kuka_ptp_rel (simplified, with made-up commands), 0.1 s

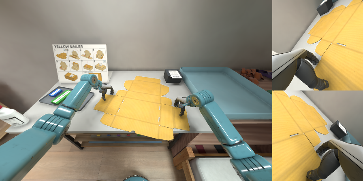R joints 26 31 -16 105 26 -85 21, 504 -289 917, -10 -1 -99, 99 0 -10, 66, tips 15 7 124, 21 87 125, 4 88 125. L joints 54 16 -25 58 39 -71 -17, 632 217 918, -9 5 -99, -88 47 10, 66, tips 15 -6 124, 21 -87 126, 4 -88 126. Torso joints 366. Base. Head 0 42. Camera 133 0 1429, 74 0 -67, 0 -100 0

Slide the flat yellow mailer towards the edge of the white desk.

R: PTP_REL {A1 -1.05, A2 0.68, A3 0.35, A4 1.16, A5 0.88, A6 0.64, A7 -0.91}
R: GRIP(66.1)
L: PTP_REL {A1 -3.04, A2 1.51, A3 0.42, A4 5.96, A5 -0.86, A6 -2.04, A7 3.60}
L: GRIP(66.0)
